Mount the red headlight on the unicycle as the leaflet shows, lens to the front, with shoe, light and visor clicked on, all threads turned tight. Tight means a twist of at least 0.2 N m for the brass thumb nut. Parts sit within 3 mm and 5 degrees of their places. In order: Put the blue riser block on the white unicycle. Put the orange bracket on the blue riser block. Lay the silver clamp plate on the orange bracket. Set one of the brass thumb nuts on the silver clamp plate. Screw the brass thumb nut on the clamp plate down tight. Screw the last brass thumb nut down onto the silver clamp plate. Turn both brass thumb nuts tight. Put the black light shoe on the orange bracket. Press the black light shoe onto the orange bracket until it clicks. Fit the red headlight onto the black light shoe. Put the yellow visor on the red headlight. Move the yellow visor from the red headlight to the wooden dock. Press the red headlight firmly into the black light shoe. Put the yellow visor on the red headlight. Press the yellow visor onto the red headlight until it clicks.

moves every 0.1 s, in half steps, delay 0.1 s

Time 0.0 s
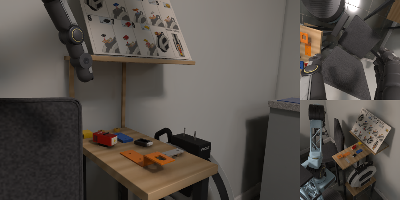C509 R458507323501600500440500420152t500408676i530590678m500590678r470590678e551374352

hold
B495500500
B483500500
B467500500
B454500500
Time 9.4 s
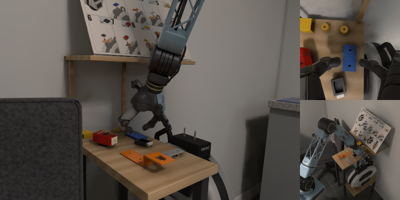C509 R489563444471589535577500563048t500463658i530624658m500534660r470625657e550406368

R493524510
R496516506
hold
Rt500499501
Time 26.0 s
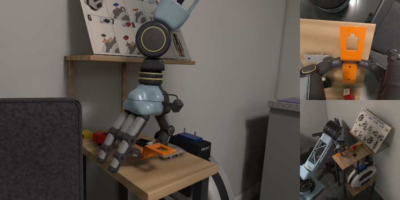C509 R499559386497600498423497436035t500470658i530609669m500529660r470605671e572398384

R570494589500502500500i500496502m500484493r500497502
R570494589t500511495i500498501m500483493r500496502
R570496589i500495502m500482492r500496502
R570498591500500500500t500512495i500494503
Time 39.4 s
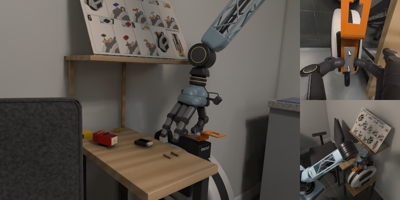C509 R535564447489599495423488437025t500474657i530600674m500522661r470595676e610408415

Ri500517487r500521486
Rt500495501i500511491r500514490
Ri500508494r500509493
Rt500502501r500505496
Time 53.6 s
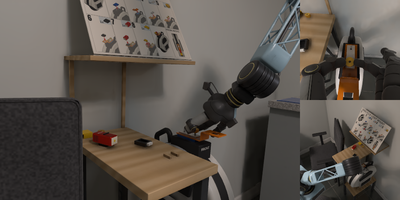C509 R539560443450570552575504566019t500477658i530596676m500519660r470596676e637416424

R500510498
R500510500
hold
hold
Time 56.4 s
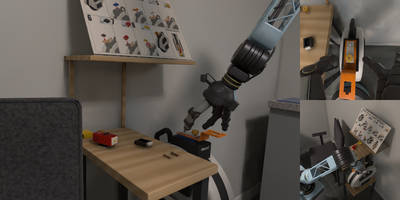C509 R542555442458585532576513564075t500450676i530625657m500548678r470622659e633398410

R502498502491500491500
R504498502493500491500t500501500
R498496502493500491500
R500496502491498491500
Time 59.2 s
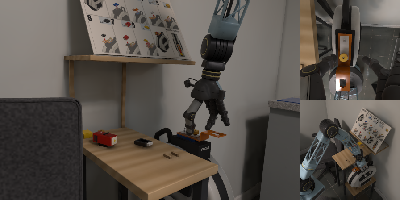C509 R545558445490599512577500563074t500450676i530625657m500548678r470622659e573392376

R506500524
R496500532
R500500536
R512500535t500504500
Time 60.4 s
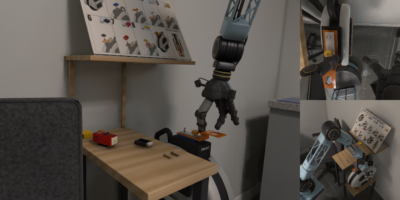C509 R555558450490599513578500562067t500457675i530625657m500548678r470622659e579391382

R474500470t500493501
R467500484t500492501
R464502502t500491501
R465502516t500491501
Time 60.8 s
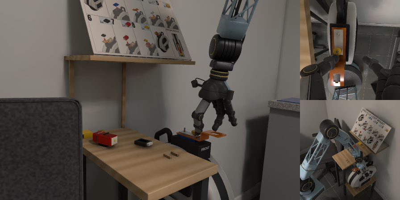C509 R550557444490599512577500563070t500454676i530625657m500548678r470622659e577390378

R472502530
R484502535t500497500
R498500536
R510500531t500501500
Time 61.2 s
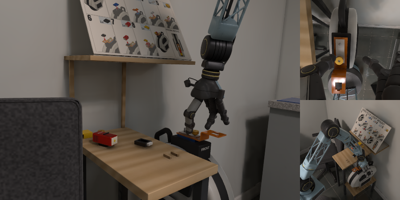C509 R545558450490599512577500563079t500445676i530625657m500548678r470622659e573393379

R524500526t500504500
R533500514t500506500
R540500501t500508500
R545502485t500511500
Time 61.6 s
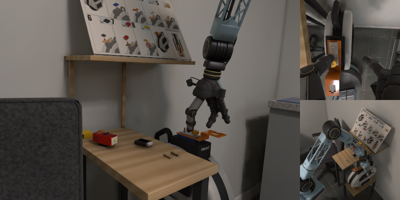C509 R548557455490599513578500562083t500442676i530625657m500548678r470622659e575394382

R540506465t500512500
R532510448t500511499
R510508447
R486502463t500499500
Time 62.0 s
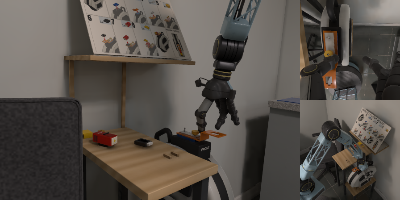C509 R555557449489599513579501561068t500457675i530625657m500548678r470622659e579391382

R474502472t500496501
R469500486t500494501
R464500502t500492501
R465500516t500491501
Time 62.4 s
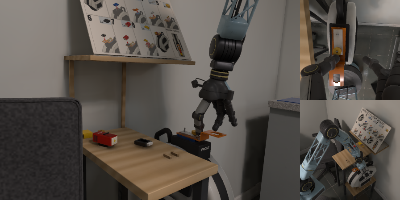C509 R550558444490599512577500563068t500457675i530625657m500548678r470622659e577391378

R470502530t500493501
R482504535t500496500
R497500538
R510500533t500501500
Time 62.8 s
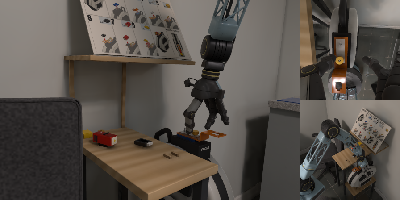C509 R545558450490599512577500564078t500446676i530625657m500548678r470622659e573393378

R524500526t500503500
R533500514t500505500
R540502501t500508500
R543504485t500510500
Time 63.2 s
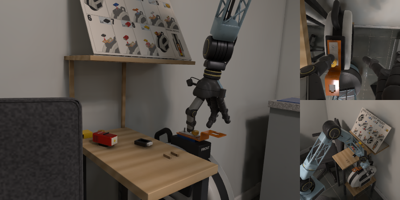C509 R549557455490599512578500562082t500442676i530625657m500548678r470622659e575394382

R536508466t500510500
R533508450t500511500
R526508438t500513499
R517508431t500513499
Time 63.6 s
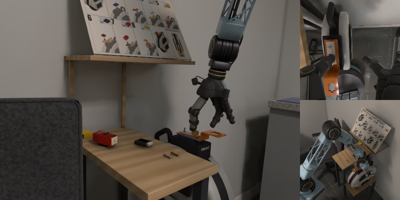C509 R551557454488598516583501556080t500445676i530625657m500548678r470622659e578392381

R507510432t500513499
R508496503500500500500t500510499m500502500 B500500500
hold
Rt500507499
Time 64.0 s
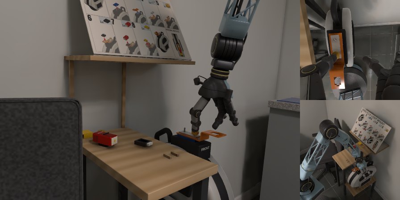C509 R550556451487598517585502552080t500445676i530625657m500549678r470622659e578390378

hold
hold
R500500496t500503500
R500498498t500503500m500498500
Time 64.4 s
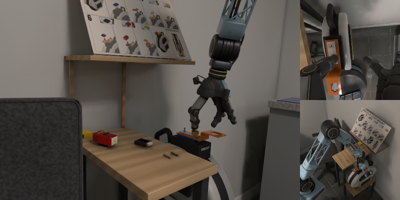C509 R551556453488598518585501553072t500454675i530625657m500549678r470622659e577391380

R498488498t500502500
R500478498t500501500
R500472498500498500500t500497501
R500476500t500495501
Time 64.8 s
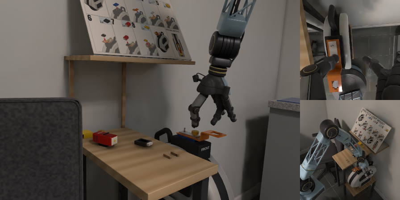C509 R550553453488598517584501554069t500455675i530625657m500548678r470622659e577390378

R500484500
Rt500497500
hold
hold
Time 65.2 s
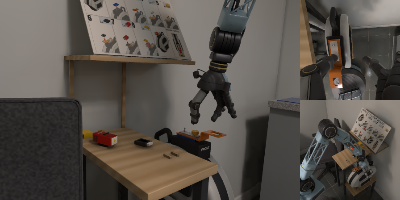C509 R550550453488598517584501554073t500451676i530625657m500548678r470622659e578388376

R492502493500486498500t500504495m500497497r500503497
R487504487500470496500t500507490m500493492
R483506483498462494500t500510485m500491487
R483506483498462494500t500510486m500491485r500503497
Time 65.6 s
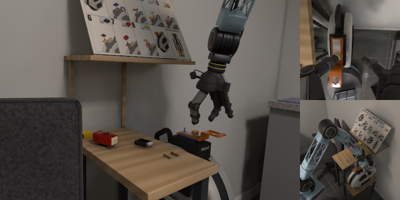C509 R549551451488598516576499565062t500456670i530625657m500542673r470621660e579388376

R481504483498462494500t500509491m500491490
R483504483498462496500t500506495m500491495
R483504483498462496500m500491499
R483506483498462494500t500502500m500495500
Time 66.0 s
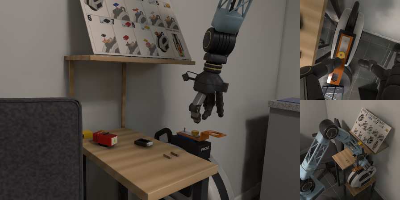C509 R545552447488599511556497583039t500467657i530625657m500530660r470621661e579389378

R481506483498464494500t500503501m500497500
R483506483498464494500t500494504
R485504483498464496500t500501500i500497502m500494498r500503498
R485504485498466496500t500504500i500500499m500499500r500504496
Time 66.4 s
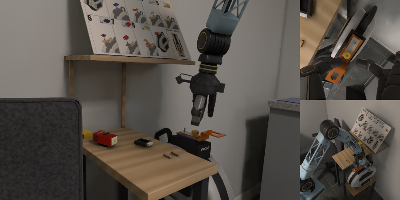C509 R541553444490599507531496595035t500467658i530624657m500526660r470621661e579390379

R489502491500480498500t500505499i500501500m500498499r500503497
R494500496500492498500t500506498i500497503m500496498r500497502
R500500498t500502500i500501500m500502501r500501499
hold
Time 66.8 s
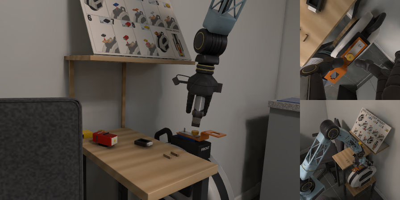C509 R540553442491599506519496598026t500472657i530622659m500521658r470622659e579390379

Rt500500501
hold
Rr500501499
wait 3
R500510500
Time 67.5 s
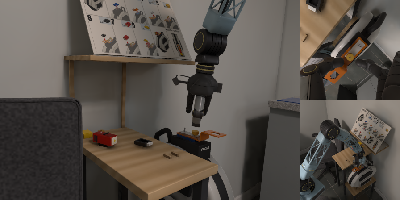C509 R540554442491599506519496598029t500472658i530625657m500525660r470625657e579390379

R500520500
R500524500
R500518500
R500510500
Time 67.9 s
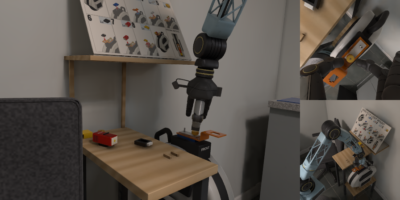C509 R540557442491599505519496598029t500472658i530625657m500525660r470625657e578392381

hold
hold
hold
R496488504500522504500t500497500m500503500
R495476508500546506500t500493500m500507500
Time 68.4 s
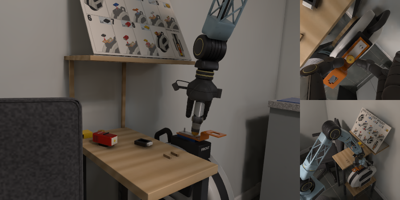C509 R540558442491599506519496598029t500472658i530625657m500525660r470625657e577393382

R504474506498564506500t500490501m500510501
R516482505498572506500t500489506m500511506
R525494510500570506500t500488511m500511511
R529506512502560506500t500490514m500511514
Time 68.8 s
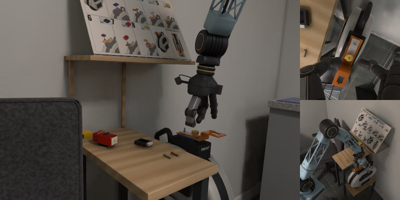C509 R540554443490599508557499582048t500464660i530625657m500535663r470625657e575391376

R520520507502536504500t500491512m500509511
R508526503t500495507
R500518500
hold
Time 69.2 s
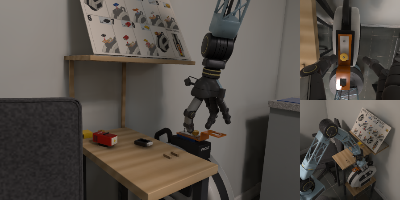C509 R544557445490599512578500563074t500451675i530625657m500548677r470625657e573392376

R500500500
R500500500t500500499
hold
R504500502
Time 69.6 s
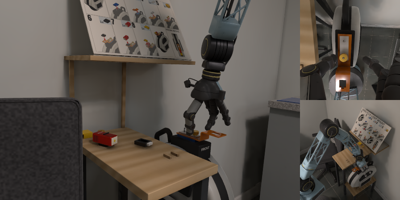C509 R544558445490599512577500563074t500451676i530625657m500548678r470625657e573392377

R511500509
R511500519
R500498530
R498498536t500501501
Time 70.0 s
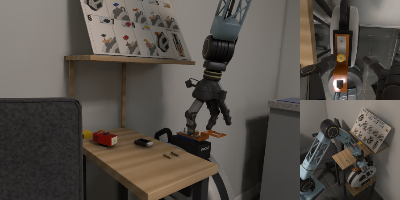C509 R546558447490599512577500564076t500448675i530625657m500548678r470625657e574392378

R506502536
R518502529t500504501
R529502520
R538502507t500507500
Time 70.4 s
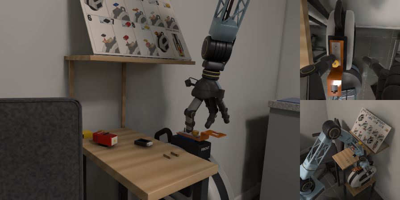C509 R547558454489599512577501563080t500445676i530625657m500548678r470625657e574394381

R543502493500500498500t500509500
R540506475t500508500
R531508458
R511504457
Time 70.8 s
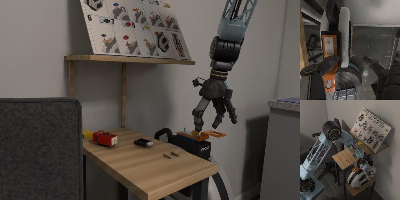C509 R554558452489599512579501562070t500455676i530625657m500548678r470625657e578393383

R495500462t500497500
R480500467t500495500
R469500478t500493500
R464502494t500492500
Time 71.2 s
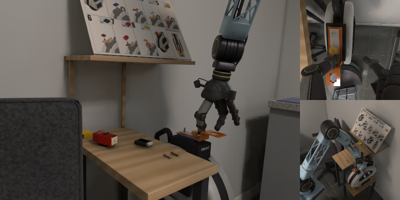C509 R553558445490599512578500563067t500457675i530625657m500548678r470625657e578390379

R463502510t500491500
R468502524t500492500
R476502532t500495500
R490500535
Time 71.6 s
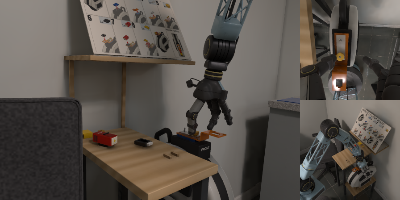C509 R546558447490599512577500564078t500447675i530625657m500548678r470625657e574392378

R504500534t500500501
R516500529t500501501
R529500522t500504501
R536502508t500506500
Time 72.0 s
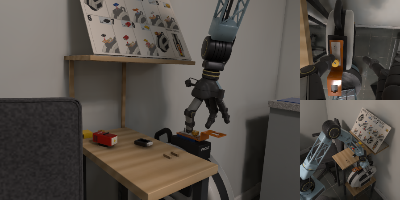C509 R547558454490599512578500563082t500443676i530625657m500548678r470625657e573394381

R543502493t500509500
R540504475t500510500
R533508456t500508500
R513506451t500502500
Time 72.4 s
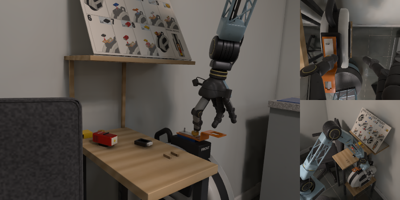C509 R554557453489599512579501561072t500453676i530625657m500548678r470625657e578393382

R493502459
R480502467t500497500
R470502476t500493501
R464502492t500492501
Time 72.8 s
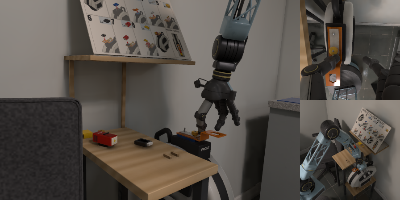C509 R553558446490599512578500563067t500458675i530625657m500548678r470625657e578391379

R459500507t500490501
R464500524t500489501
R470504536t500489501
R488506537t500493500
